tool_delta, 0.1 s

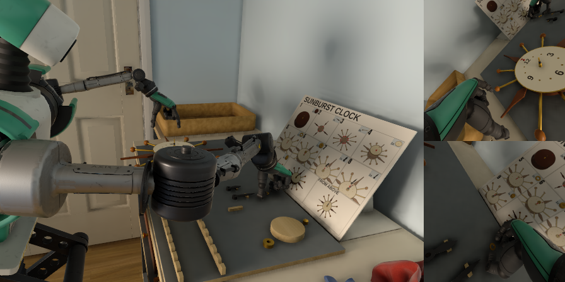R 181 450 773, 0 100 -1, 67 0 74, 13, tips 17 27 106, 17 67 107, 6 43 74, -10 40 66, -21 39 60. L -176 360 1160, -1 100 0, -100 -1 -5, 62, tips 15 6 124, 15 -99 125, 6 -43 74, -10 -40 66, -22 -39 60. Base. Camera 457, 1 34 94, 100 -3 0

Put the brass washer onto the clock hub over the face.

R500499506500500500499t500499500i500501501m500501500r499500500l500500500 L500500500500500500501t501499500i500500500m499500500r500500500l500500500 B500500500
